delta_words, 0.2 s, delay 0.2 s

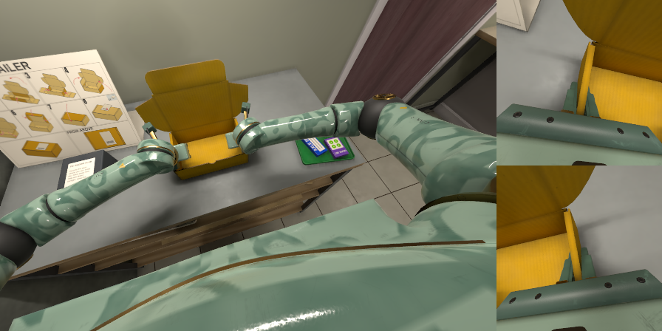R -31 518 392, -18 80 57, 96 0 29, 9. L -251 521 325, -16 82 55, 96 0 29, 9. Base. Camera 546, 0 88 47, 100 0 0

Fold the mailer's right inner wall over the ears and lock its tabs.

R right 6 up 45 near 13 tipnear 1 tipright 1 open 31 L right 2 up 53 near 12 tipnear 2 cw 7 tipleft 2 open 31 B500500500
